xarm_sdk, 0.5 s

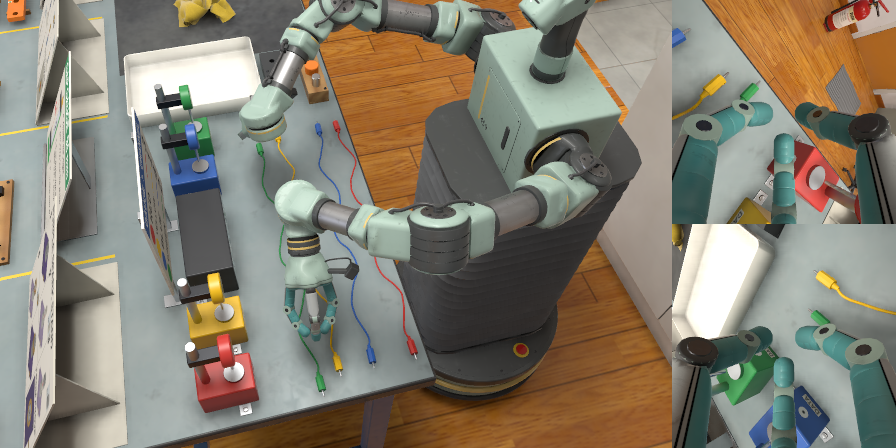R 583 -240 153, 1 -70 -72, -1 72 -70, 22, tips 0 -19 146, 17 10 147, -17 10 147. L 571 315 153, 5 69 -72, 5 72 70, 22, tips 0 19 147, 16 -9 147, -17 -10 147. Base. Camera 649 810 1216, -13 -55 -82, -97 24 0
right.set_servo_cartesian([583.1, -239.8, 153.4, -135.9, 0.1, -179.2])
right.set_gripper_position(134)
right.move_thumb(0.0, -19.3, 146.4)
right.move_index(16.6, 9.6, 146.9)
right.move_middle(-16.6, 9.6, 146.9)
left.set_servo_cartesian([570.8, 315.5, 153.3, 135.9, 0.1, 175.7])
left.set_gripper_position(132)
left.move_thumb(0.0, 18.9, 146.7)
left.move_index(16.5, -9.4, 146.6)
left.move_middle(-16.6, -9.6, 146.6)
base.move(0.0, 0.0, 0.0)

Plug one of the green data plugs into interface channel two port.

right.set_servo_cartesian([583.1, -239.9, 102.5, -135.9, 0.1, -179.2])
right.set_gripper_position(136)
right.move_thumb(0.0, -19.3, 146.3)
right.move_index(16.8, 9.9, 147.0)
right.move_middle(-16.8, 9.9, 147.1)
left.set_servo_cartesian([570.7, 314.6, 102.5, 135.9, 0.1, 175.7])
left.set_gripper_position(131)
left.move_thumb(0.0, 18.7, 146.7)
left.move_index(16.4, -9.7, 147.2)
left.move_middle(-16.1, -9.4, 147.2)
